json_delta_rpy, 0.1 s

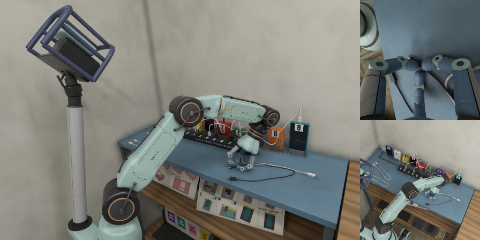R 410 -203 5, -41 35 -84, 64 -54 -55, 10, tips 0 -13 133, 12 5 133, -13 6 132. Base. Camera -294 -567 527, 69 64 -34, 65 -75 -11

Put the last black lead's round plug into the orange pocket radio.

{"arm": {"position": {"x": 0.1, "y": -0.1, "z": -0.6}, "grip": 0.02, "index": {"index_x": -2.0, "index_y": -1.4, "index_z": -0.1}, "middle": {"middle_x": 1.5, "middle_y": -0.9, "middle_z": -0.5}}}
